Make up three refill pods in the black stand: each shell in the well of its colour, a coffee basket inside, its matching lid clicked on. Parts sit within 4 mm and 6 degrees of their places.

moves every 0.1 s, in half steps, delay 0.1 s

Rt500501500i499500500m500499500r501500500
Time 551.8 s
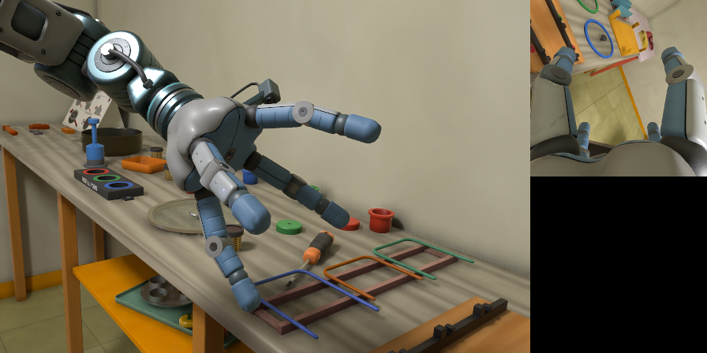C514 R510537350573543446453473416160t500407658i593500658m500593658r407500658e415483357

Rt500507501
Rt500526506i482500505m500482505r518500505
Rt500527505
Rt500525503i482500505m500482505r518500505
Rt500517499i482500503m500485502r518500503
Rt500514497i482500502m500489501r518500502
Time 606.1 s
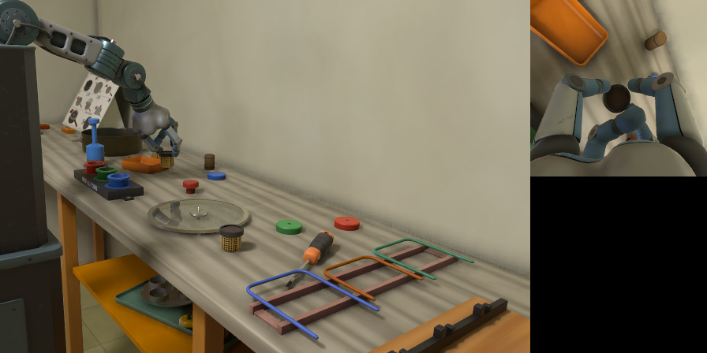C514 R431571592528584547586500449042t500469657i533500657m500530657r524500598e365493516

R416468443500470502500
R411486440500466502500
R409498440498466500500
R411502440498468500500
R419506446498470502500
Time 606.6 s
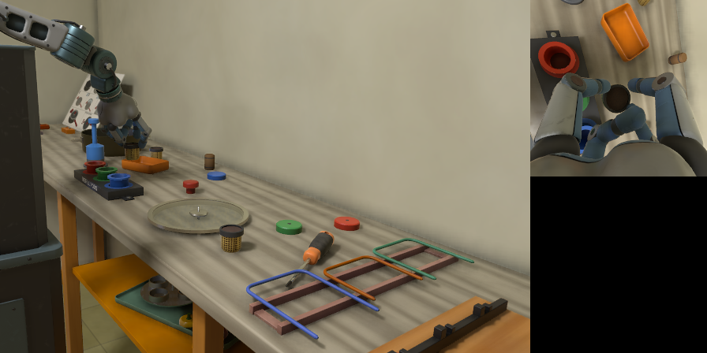C514 R408565577514583553597499476042t500469657i533500657m500530657r524500598e350485501

R433508455498474502500
R459514472498484502500
R479518488498492502500
R495512497
R500504498
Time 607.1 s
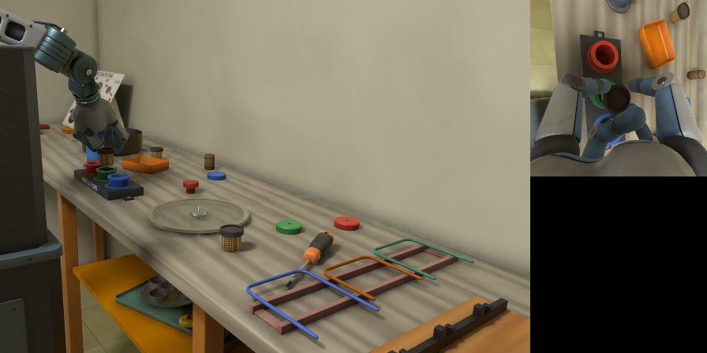C514 R396568569504584554600500492042t500469657i533500657m500530657r524500598e343484495

R500500498500500500500
R500500500
hold
R500504502
R498508502
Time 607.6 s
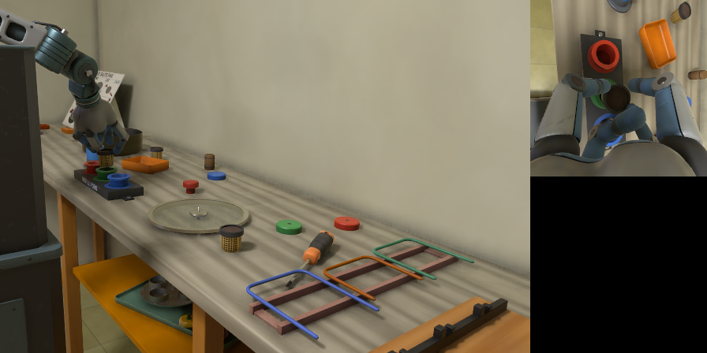C514 R396569568504584554600500492042t500469657i533500657m500530657r524500598e343484495

R498512502
R500516500
R500520500
R500524500
R500526500
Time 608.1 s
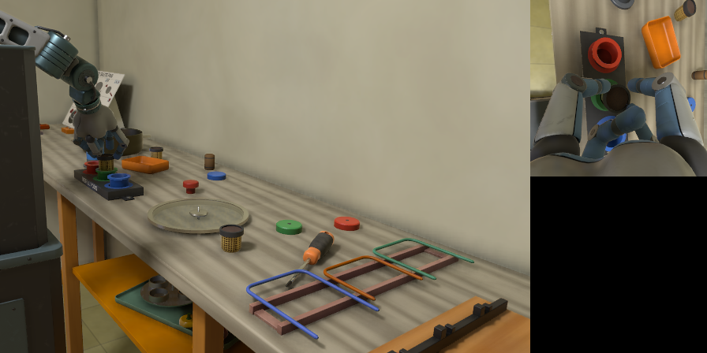C514 R396573569504584554600500492042t500469657i533500657m500530657r524500598e344484496

R500524500
R500524500
R500524500
R500516500
hold
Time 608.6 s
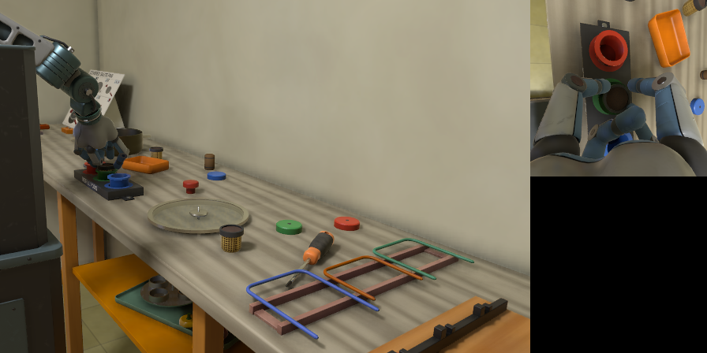C514 R396579569504584554600500492042t500469657i533500657m500530657r524500598e347485497

hold
Rt500489500m500509500
Rt500484499m500508499
Rt500485499m500507498
Rt500491500m500510500
Rt500500501m500507501
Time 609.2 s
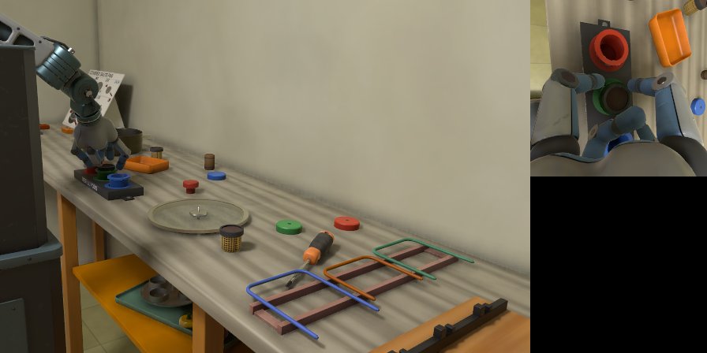C514 R396580569504584554600500492062t500456656i533500657m500537657r524500598e348485498

Rt500503501
hold
hold
Rt500501500
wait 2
R500488502
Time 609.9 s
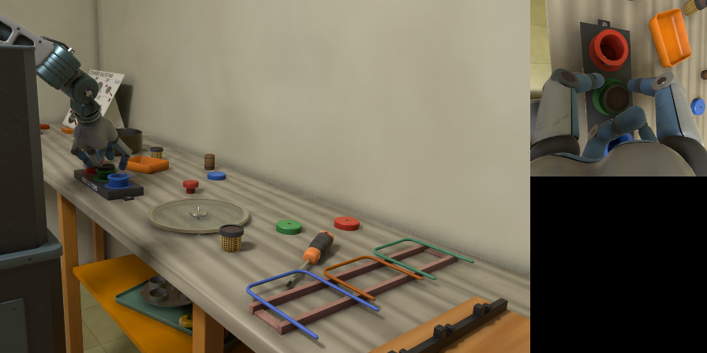C514 R396580569504584554600500492068t500457657i533500657m500543657r524500598e347485498

R503478512
R507476539500504500500
R511482569500508500500
R514488593502512500500
R516494603502512500500
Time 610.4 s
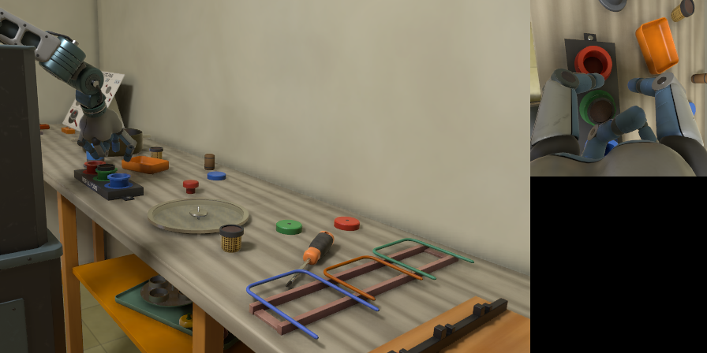C514 R397575577506584554599500489067t500457657i533500657m500543657r524500598e348485500

R517498607502512500500
R518500609502512500500
R518500609502514498500
R518500609502514498500
R518500609504512499500e521542569
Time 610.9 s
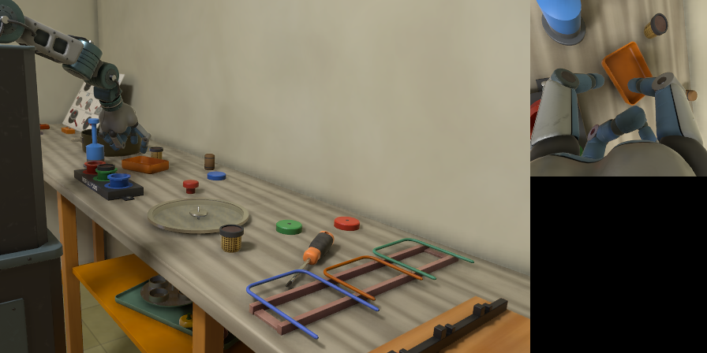C514 R403574608513584553597500476067t500457657i533500657m500543657r524500598e356491516

R519500606504512499500
R515500607503512497500
R518500609502512498500
R520502608502514500500
R519502604504514499500
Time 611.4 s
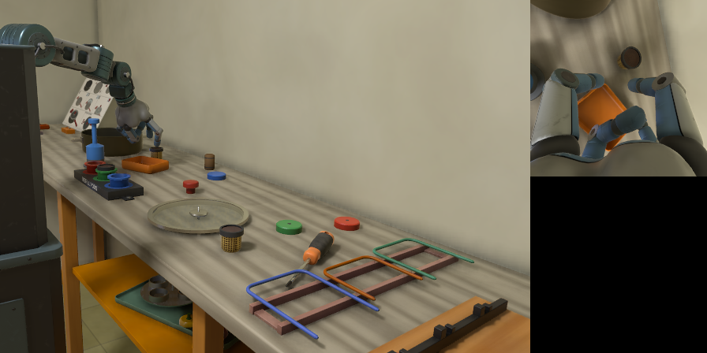C514 R407574634518583552594500467067t500457657i533500657m500543657r524500598e363503537

R517504595503510497500
R513506579502508498500
R509512549502506500500
R505516521
R501510506
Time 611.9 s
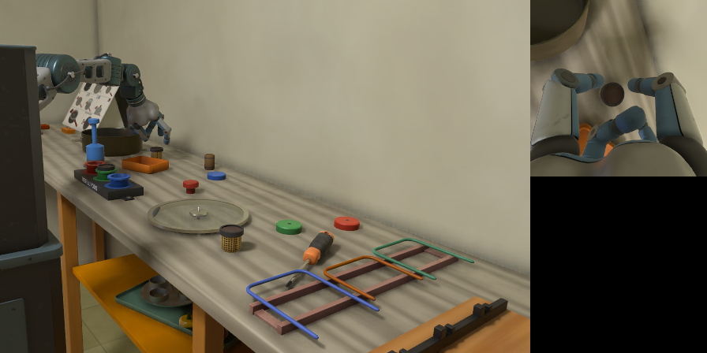C514 R411576655523583550591500458067t500457657i533500657m500543657r524500598e370520555

hold
hold
hold
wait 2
R500506500
R500512502
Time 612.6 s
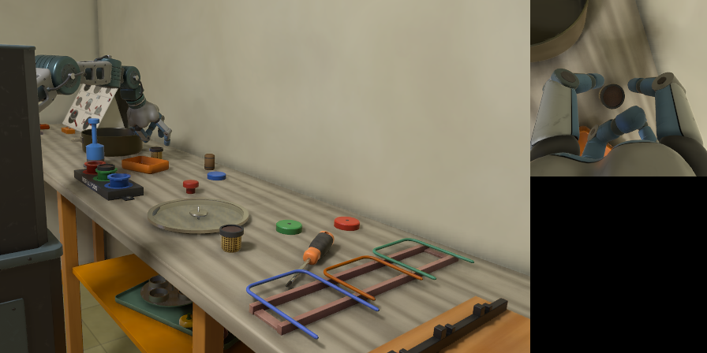C514 R411578656524582551591500458067t500457657i533500657m500543657r524500598e370520555

R500520502
R500524500
R500520500
R500512500
R502506500
